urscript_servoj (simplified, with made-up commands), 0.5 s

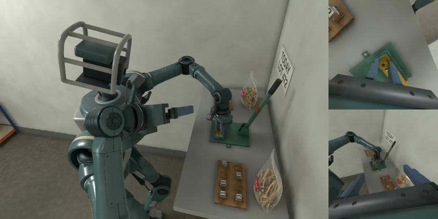R joints 84 58 -12 127 -68 87 2, 307 -165 1332, 52 75 -42, 85 -38 36, 110. L joints 97 41 -101 98 -86 82 -87, 477 177 949, 0 0 -100, -59 81 0, 25. Torso joints 394. Base. Camera 394 -600 1671, -19 78 -60, 98 17 -10
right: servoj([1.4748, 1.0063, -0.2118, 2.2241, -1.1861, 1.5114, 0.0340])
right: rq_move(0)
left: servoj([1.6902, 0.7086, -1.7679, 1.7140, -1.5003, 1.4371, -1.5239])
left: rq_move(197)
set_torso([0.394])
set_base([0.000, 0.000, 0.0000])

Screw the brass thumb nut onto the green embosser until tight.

right: servoj([1.4680, 1.0087, -0.2089, 2.2276, -1.1864, 1.5086, 0.0325])
left: servoj([1.6667, 0.7090, -1.7383, 1.7030, -1.5094, 1.4540, -2.6468])
left: rq_move(254)
set_torso([0.395])
